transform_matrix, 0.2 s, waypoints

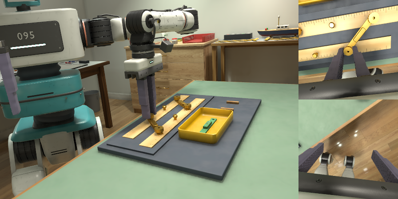R 484 -67 170, 0 0 -100, 0 -100 0, 128. L 334 314 47, 0 0 -100, 66 -75 0, 24. Base. Camera 1011 135 307, -92 25 -30, 29 95 -10
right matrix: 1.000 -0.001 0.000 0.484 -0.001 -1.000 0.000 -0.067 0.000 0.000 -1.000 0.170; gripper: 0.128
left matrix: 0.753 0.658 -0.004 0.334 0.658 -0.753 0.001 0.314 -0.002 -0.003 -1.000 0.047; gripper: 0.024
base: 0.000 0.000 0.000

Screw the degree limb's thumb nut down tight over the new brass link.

right matrix: 1.000 -0.001 -0.001 0.484 -0.001 -1.000 0.000 -0.067 -0.001 0.000 -1.000 0.170
left matrix: 0.978 0.210 -0.003 0.334 0.211 -0.978 0.002 0.314 -0.002 -0.003 -1.000 0.047; gripper: 0.000
